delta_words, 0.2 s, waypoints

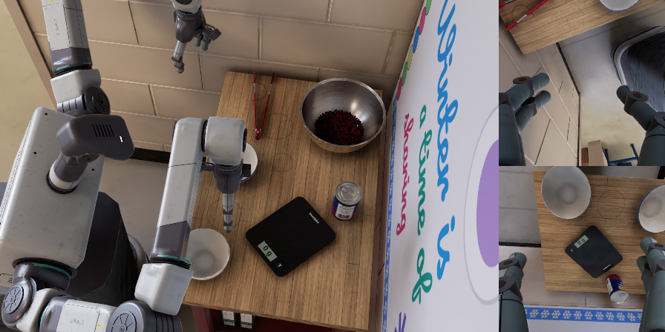R -49 1173 626, 0 100 0, 5 0 100, 126, tips 0 -75 146, 12 74 147, -12 74 147. L -156 1162 1033, -5 100 2, -52 -1 -86, 78, tips 0 50 146, 12 -45 147, -12 -45 147. Camera 1474, 0 86 52, 100 1 0

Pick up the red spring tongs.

R left 2 up 2 near 22 tipaway 0 L right 46 down 18 away 6 cw 10 close 6t500500499i500504500m500504500
